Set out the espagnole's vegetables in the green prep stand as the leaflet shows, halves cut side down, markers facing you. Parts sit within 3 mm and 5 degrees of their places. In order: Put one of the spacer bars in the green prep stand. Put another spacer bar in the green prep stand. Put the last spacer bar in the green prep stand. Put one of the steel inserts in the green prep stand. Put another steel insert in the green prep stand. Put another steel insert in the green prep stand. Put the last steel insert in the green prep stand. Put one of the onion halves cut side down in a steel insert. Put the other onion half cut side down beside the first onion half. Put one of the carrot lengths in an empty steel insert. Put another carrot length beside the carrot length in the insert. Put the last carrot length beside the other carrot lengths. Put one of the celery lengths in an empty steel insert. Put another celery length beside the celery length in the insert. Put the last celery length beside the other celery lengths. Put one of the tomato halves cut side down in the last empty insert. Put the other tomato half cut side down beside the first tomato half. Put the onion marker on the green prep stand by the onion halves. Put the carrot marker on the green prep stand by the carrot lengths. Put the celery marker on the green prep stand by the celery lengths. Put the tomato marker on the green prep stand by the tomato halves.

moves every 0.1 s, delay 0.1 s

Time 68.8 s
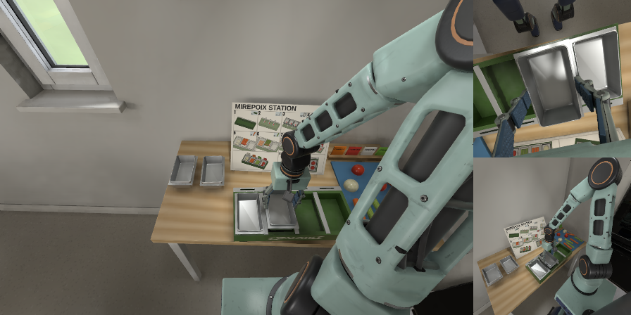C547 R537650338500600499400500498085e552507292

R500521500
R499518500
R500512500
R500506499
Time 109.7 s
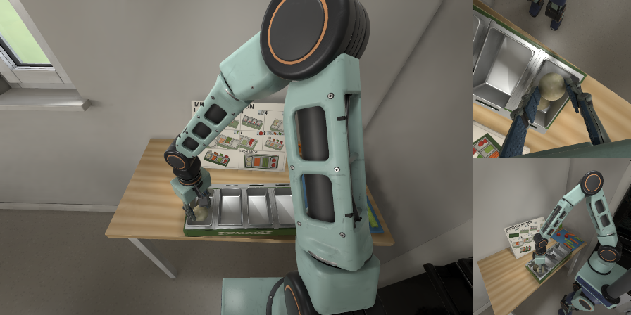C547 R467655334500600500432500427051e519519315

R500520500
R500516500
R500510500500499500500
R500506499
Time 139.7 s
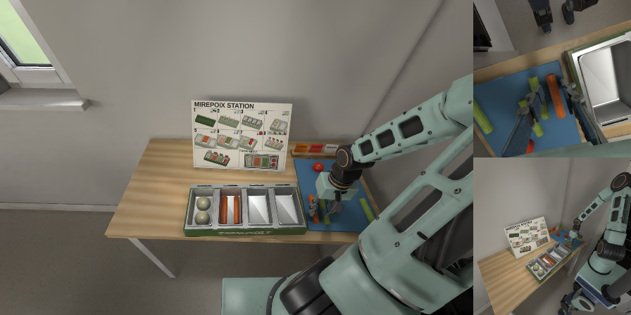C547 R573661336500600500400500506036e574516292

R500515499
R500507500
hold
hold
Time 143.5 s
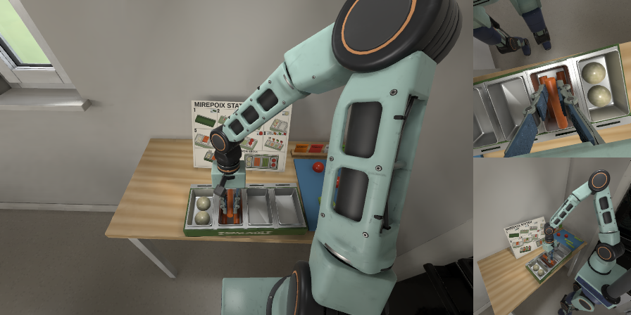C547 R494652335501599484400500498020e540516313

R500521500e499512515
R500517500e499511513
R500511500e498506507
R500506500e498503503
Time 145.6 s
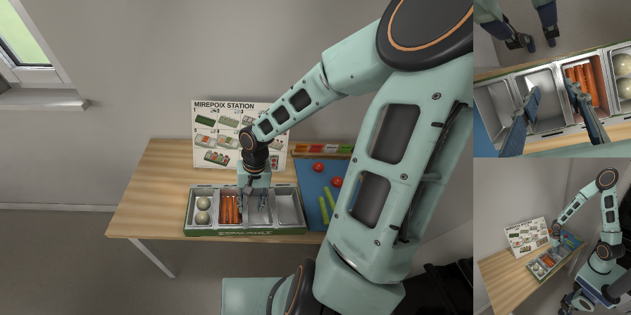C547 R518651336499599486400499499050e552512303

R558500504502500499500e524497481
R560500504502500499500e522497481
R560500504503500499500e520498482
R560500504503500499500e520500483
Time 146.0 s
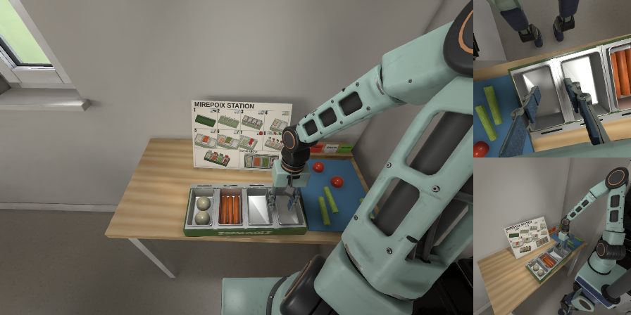C547 R541651337499599489400499499050e560511297

R560500503502500499500e520502484
R560501503502500499500e521504486
R559500504503500499500e521506487
R559500504503500499500e522507487
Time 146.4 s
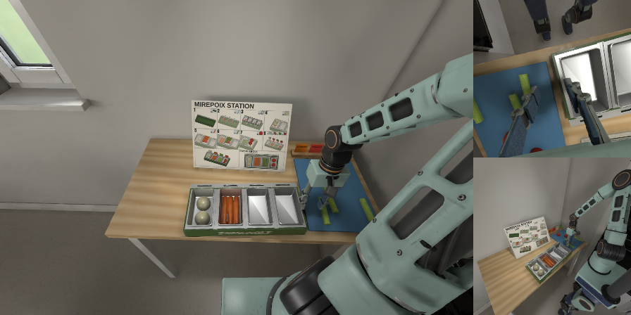C547 R567651339499600493400499498050e570513290

R560500504502501499500e523509488
R559500504502501499500e523511490
R559501504503500499500e523512490
R559501503503500499500e524514490
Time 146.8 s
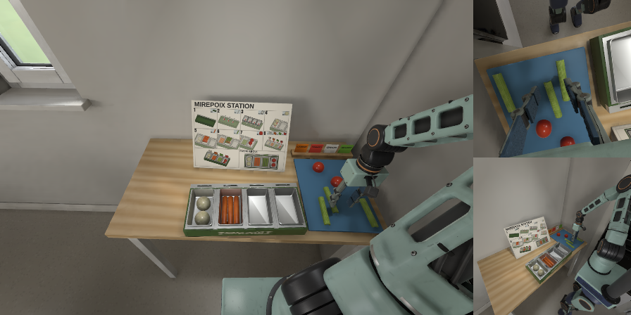C547 R594651340499600496400499499050e581517284

R559501503502500499500e524517491
R556504504502500499500e524519494
R549507504e522519498
R533511502e516516501
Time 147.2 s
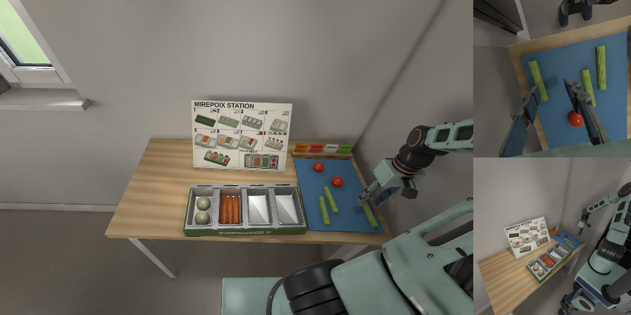C547 R619652342499600499400499499050e593525280

R518513501
R506508501
R501502501
hold
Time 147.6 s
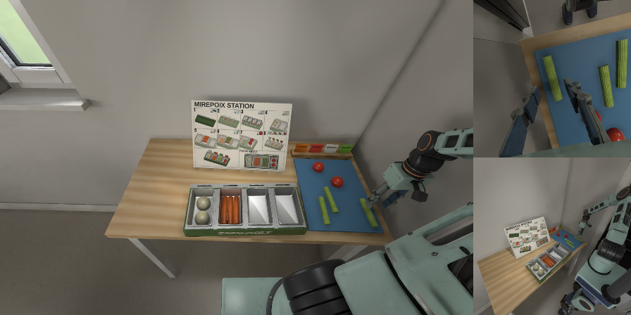C547 R626656342499600499400499499050e598531281

hold
R499509500501500499486
R498519499
R498525499500501500500
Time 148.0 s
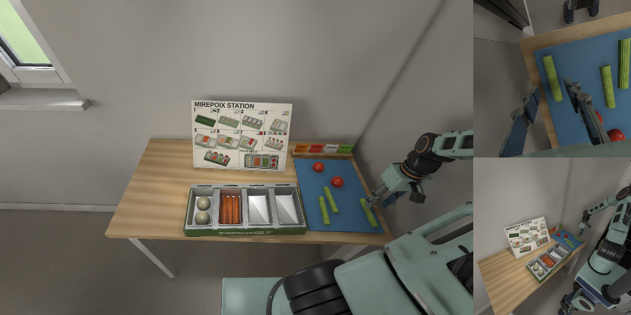C547 R626658342500600500400500499047e598531282

R499525500
R500520500
R499514499
R499507499
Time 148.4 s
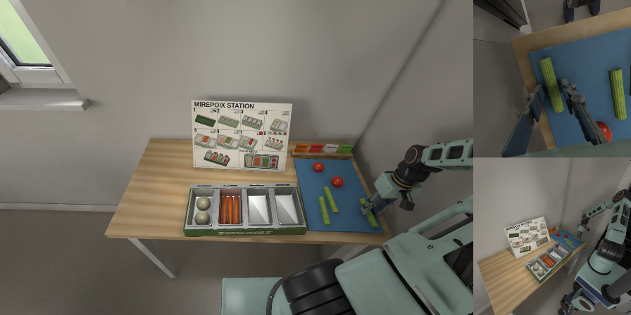C547 R626669342500600500400500500036e602536285

hold
hold
R500500500500500500478
hold
hold
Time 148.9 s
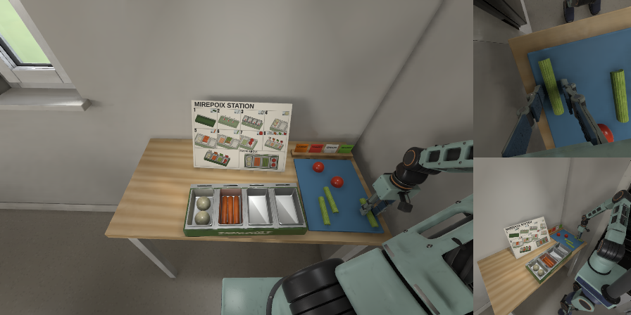C547 R626669342500600500400500500030e602537286

hold
hold
hold
hold
hold
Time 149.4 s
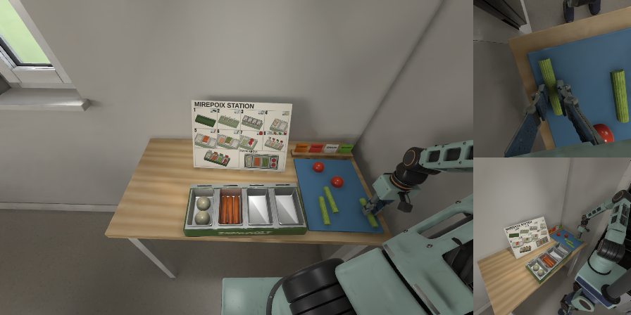C547 R626669342500600500400500500020e602537286

R498491500
R492482498
R476479494
R461481491e479474492
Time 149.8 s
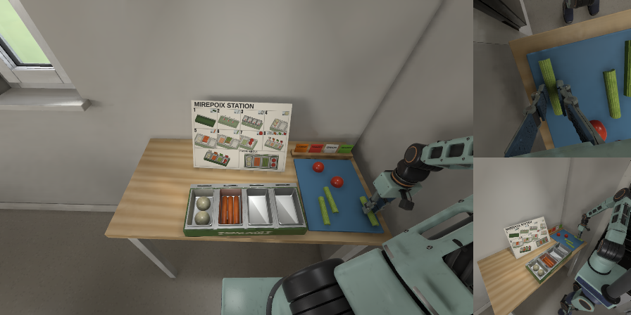C547 R623664341500600500400500500020e600534284

R450483489e475472493
R443484488
R440486489
R440487491
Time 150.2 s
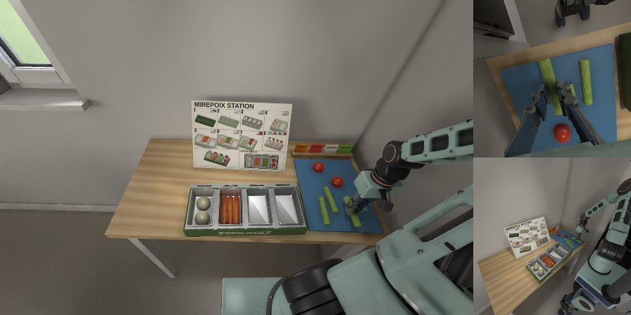C547 R600657336501600501400501500020e588521282

R440489494499499501500
R439490497
R438492500e473488505
R438493502
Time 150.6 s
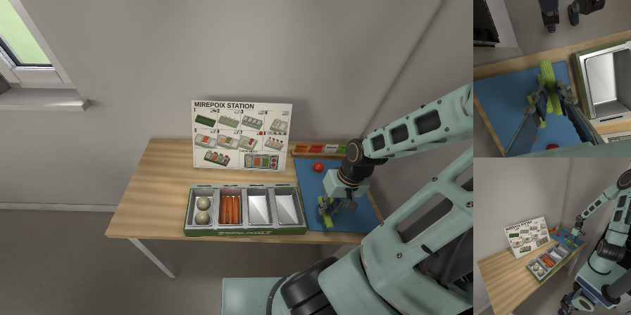C547 R573652334502600500400502499020e571511284

R438495506
R438497510
R439499512
R439500514
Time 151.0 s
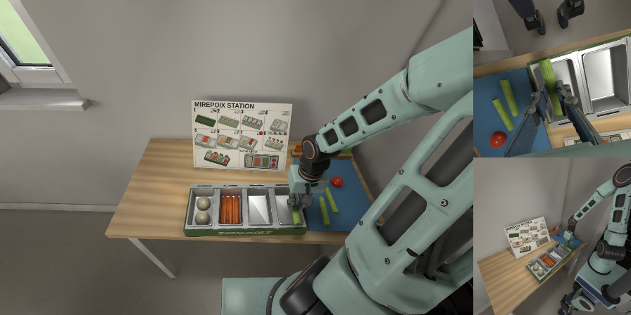C547 R543650337502600500400502499020e556507291

R443502514500499502500e487507525
R451506513e490509525
R468510509e491509523
R483512505e494508518
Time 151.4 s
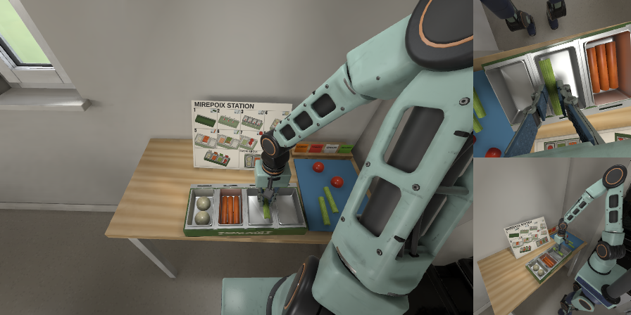C547 R523652342501600500400501498020e551510299

R494508502e498505510
Re500502503
hold
hold
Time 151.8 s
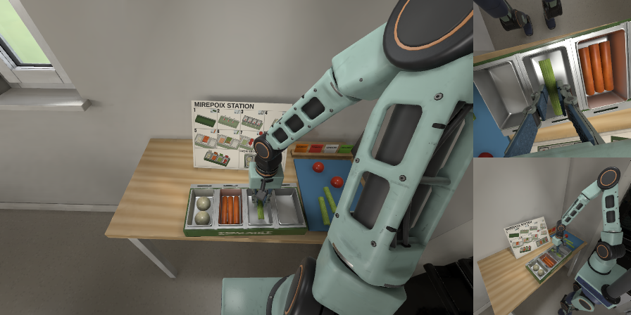C547 R520655343500600500400500498020e550512304

R500505500
R501510500
R501517501
R500521500
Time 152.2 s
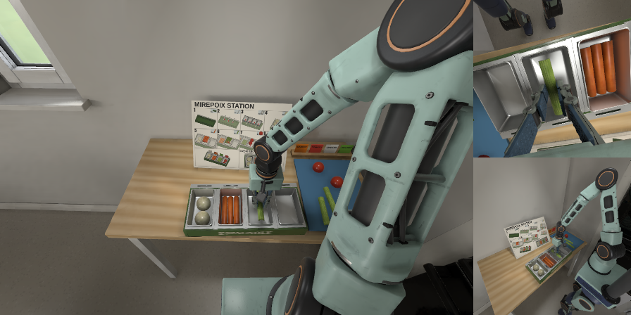C547 R521658343500600500400500498020e550513306

R500521500500500499500
R500517500
R500511500
R500506500
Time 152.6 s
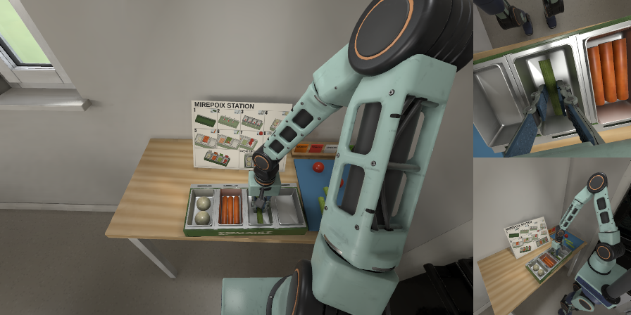C547 R521666343500600500400500498019e547518314

hold
hold
hold
R500500499500500500510
R500500499500500500504
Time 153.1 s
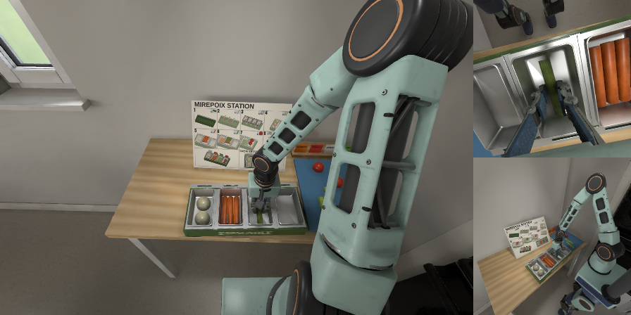C547 R521667343500600500400500498020e546518315

hold
hold
R500496500
R500490500
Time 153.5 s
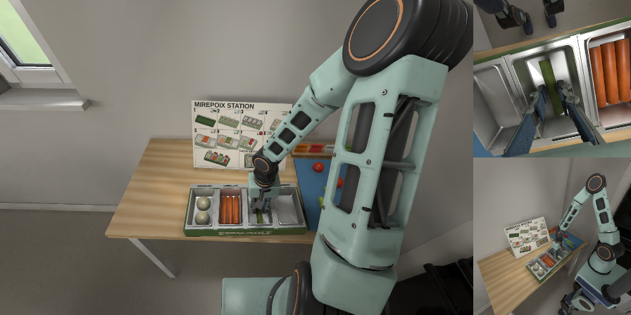C547 R521667343500600500400500498024e546518315

R500484500500502500500
R499480501500504500500e508490483
R497480501500511500500
R495483501500521500500
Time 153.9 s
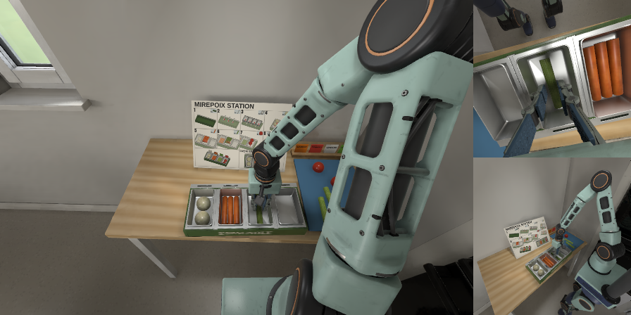C547 R520659343501600500400501503024e548514307

R493488500499530500500
R493493500499538500500
R494497500500545500540
R493500500500547500540
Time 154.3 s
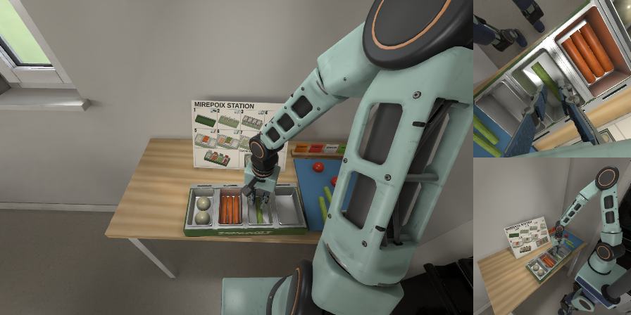C547 R518655343500600500410501544024e543511304

R494501500500548500540e486499500
R495502501500547500540e487499500
R497502501500543500537e486500500
R497502500500535499500
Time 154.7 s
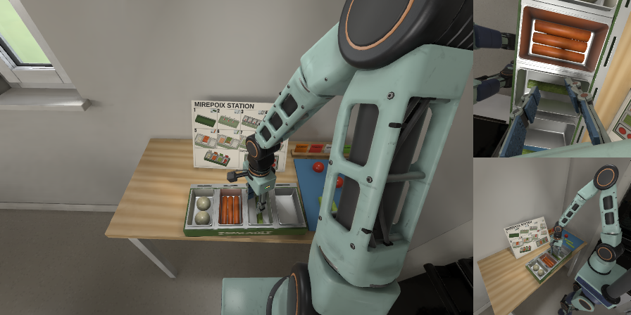C547 R515655343500600500462500593059e536510304

R498502500500524499500
hold
R500500500500502500500
hold
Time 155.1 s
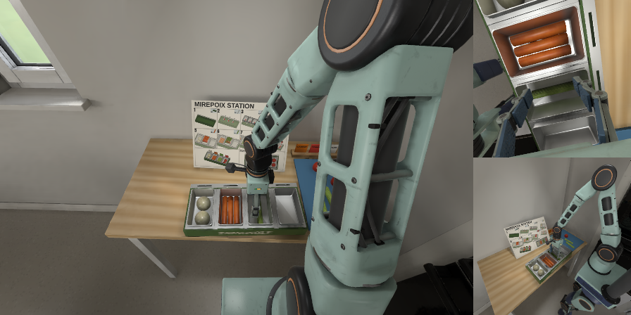C547 R514656343500600500498500600082e532510304

hold
R500507500
R499514501
R499520501
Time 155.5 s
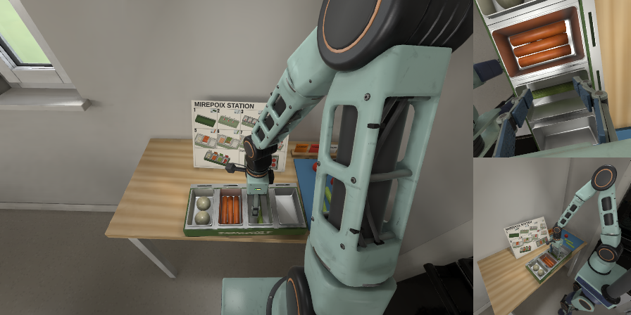C547 R514657343500600500498500600082e532511305

R500522500501500500500
R500520499
R501515499
R505508500
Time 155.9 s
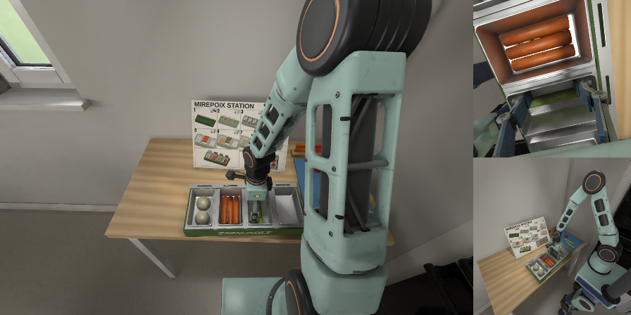C547 R514667343500600500498500600082e528516313

R508502501
R511500500
R512499500e512500500
R510500500
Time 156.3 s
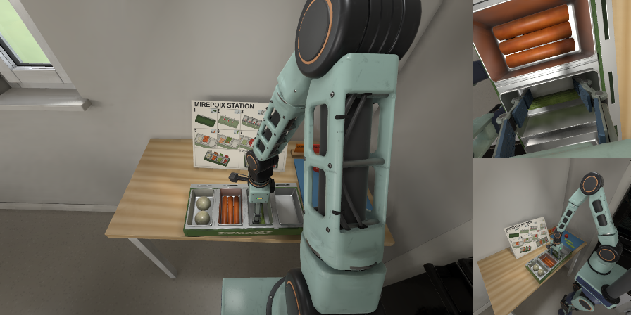C547 R518668343500600500498500600082e532517314

R506500500
hold
hold
R499497500
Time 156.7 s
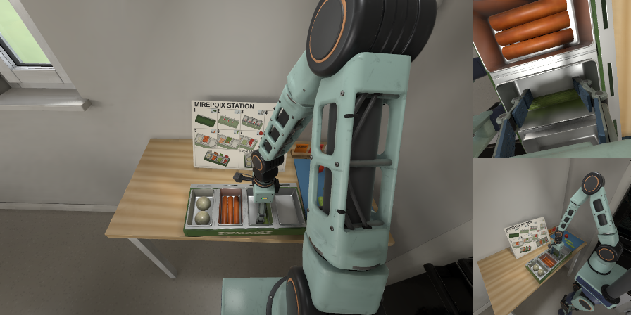C547 R520668343500600501498499600082e533517314

R499492500
R499484500
R500476500
R503471500
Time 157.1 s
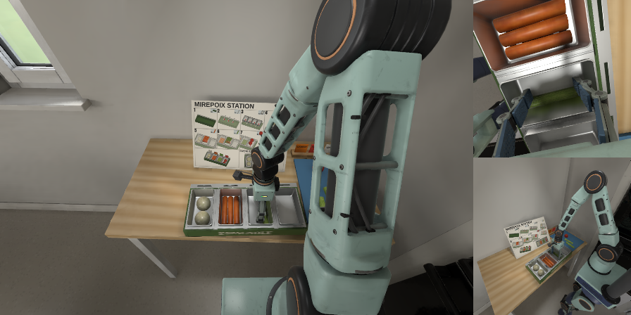C547 R519663343500600501498499600082e535512308

R508470499499498500468
R520476498499490500500
R532484497500482501500
R537492496500476501500
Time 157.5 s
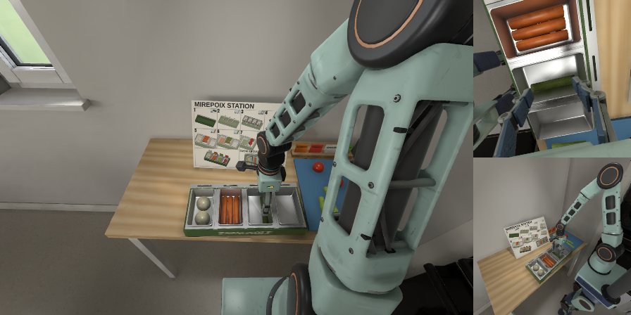C547 R526651343500600500488500599068e541507297

R538496496500473500500
R537500496500472500500
R538501496500471500500
R539502495500471499500
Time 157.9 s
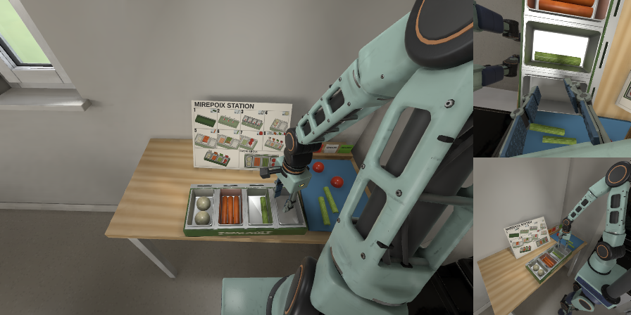C547 R540650341499600501454499589050e548506293

R538502495500472499500
R537502496500472500500
R537501497500471500500e526505492
R537502496500471499500e526506491
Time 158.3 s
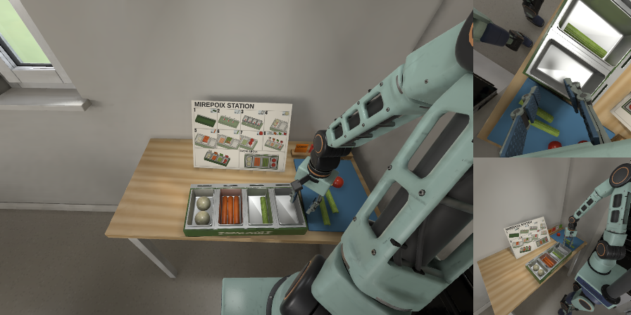C547 R558651339499600500421499561050e558508290

R537502495500472499500
R538504496500474499500
R537506496500477500500
R528509497500484500500
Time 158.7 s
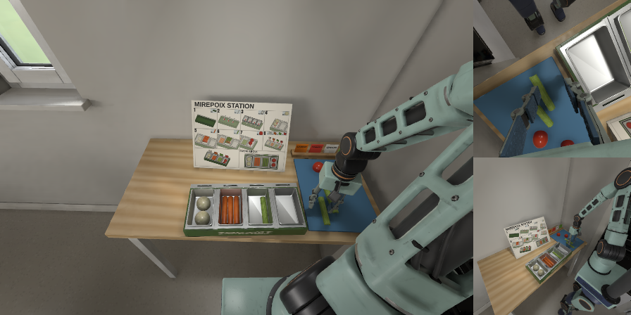C547 R575652337500600500403500523050e569511286

R518511498500492499500
R508507500
R502502500
hold
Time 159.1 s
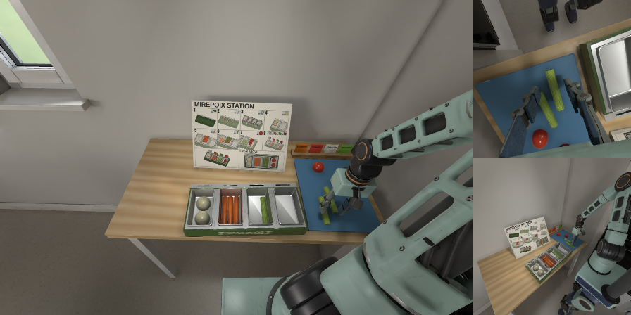C547 R583655336500600500400500507050e576514286

hold
R500510501500499500486
R500520501
R499525501
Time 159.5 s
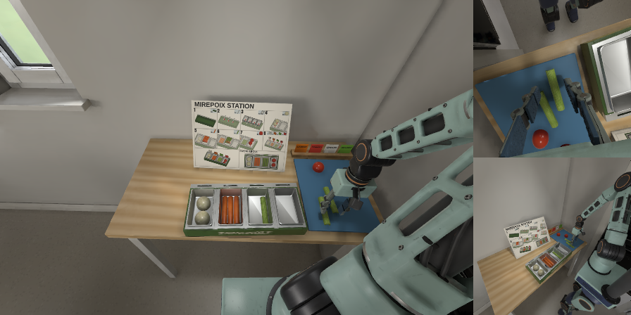C547 R584657336500600500400500507049e577515288

R499525500
R500520500
R500514500
R500507500
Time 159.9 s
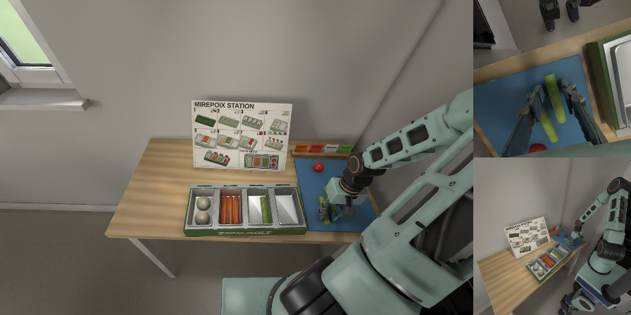C547 R583668336500600500400500506036e580521295

hold
hold
R500500499500500500479
hold
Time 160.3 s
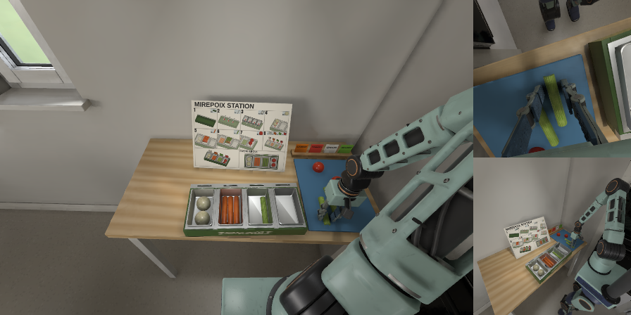C547 R583669336500600500400500506036e580522297

R500500500
hold
hold
hold
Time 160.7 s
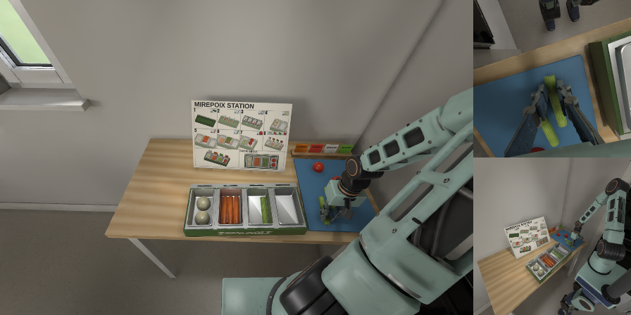C547 R583670336500600500400500506020e580522297

R500500500500500500495
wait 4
R499491499
R497481497
R487473489501499501500
R476470482501499502500
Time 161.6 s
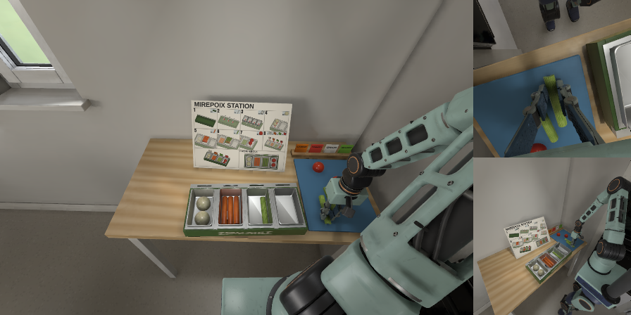C547 R583665336500600500400500506020e579519293

R463472481500499503500e478478472
R453478486499498505500
R447485494499498505500
R445490501499498505500
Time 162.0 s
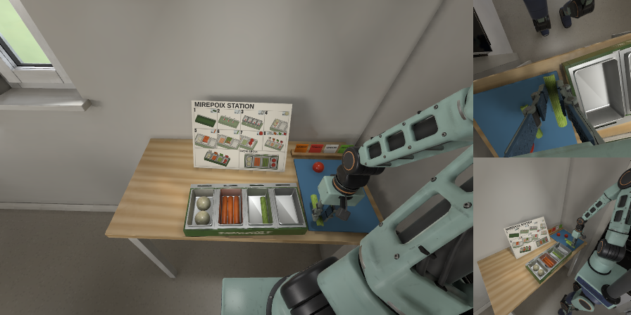C547 R565653328496600501400496504020e566508282

R443494505500498505500
R443497508500498506500
R443498511500497506500
R444500513500498505500
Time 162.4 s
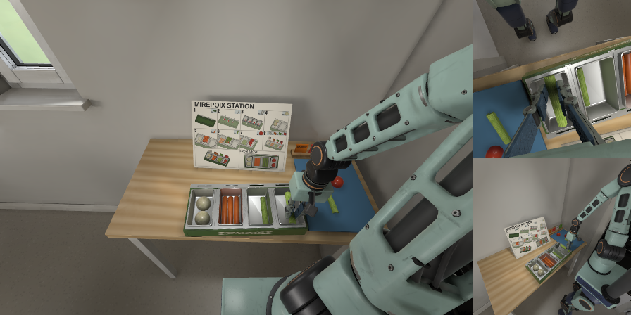C547 R543650330491600500400491501020e560506284

R450504512500499504500
R457507510500499504500e497509525
R473510507e500509522
R487511504e499508517
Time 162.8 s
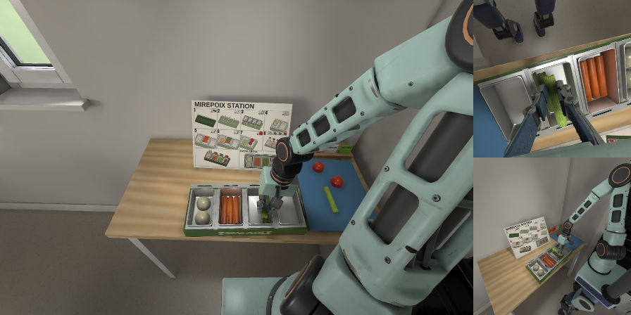C547 R521652335486599499401486499020e556509294

R494507501
R498502500
R500500500
hold
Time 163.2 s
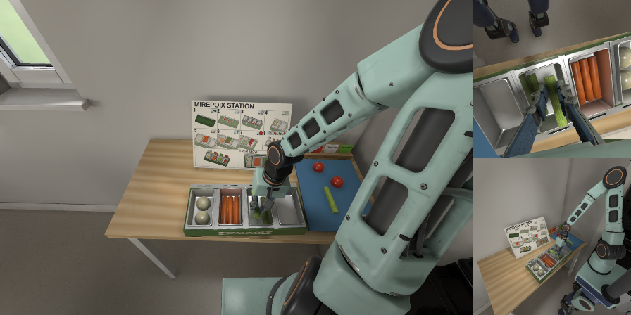C547 R518655336484599500401484499020e555511299

R500501500
R500505499
R500511497500499500500
R500518498
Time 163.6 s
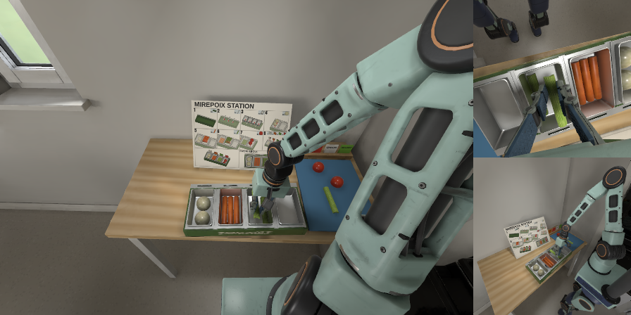C547 R518655336484599500401484499020e555511300

R500521500
R500520500
R500516500
R500510500
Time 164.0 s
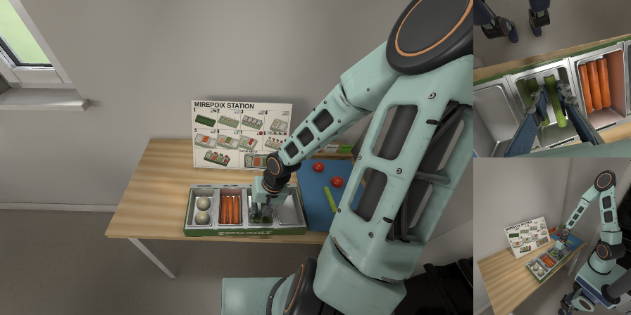C547 R518664335484599499401484498020e554516308

R500506500
hold
hold
hold
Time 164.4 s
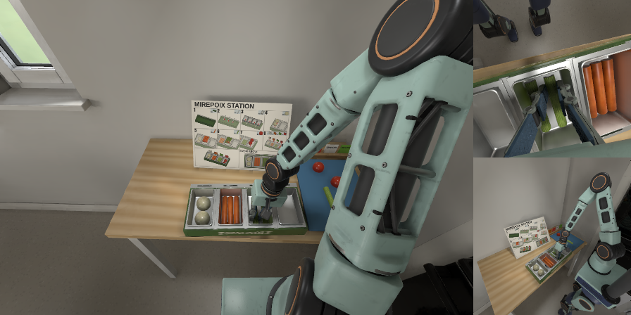C547 R518667335484599500401484498020e552517311

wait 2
R500500499499500500510
R500500499500500500504
R500499500
R501493500500500500500
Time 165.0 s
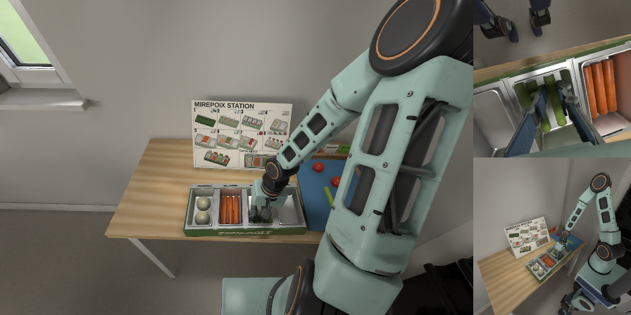C547 R518667335484599499401484498024e552517311

R503486501
R504481502499497500500
R504480503498493499500
R504482507496484498500
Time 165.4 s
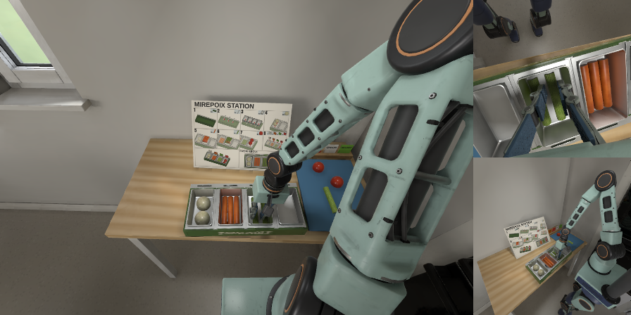C547 R519662335485599499401485496024e555514306

R504485510495474497500
R504490511493465495500e509513516
R503495510492457492540e501517526
R502499510493453489540e488516529
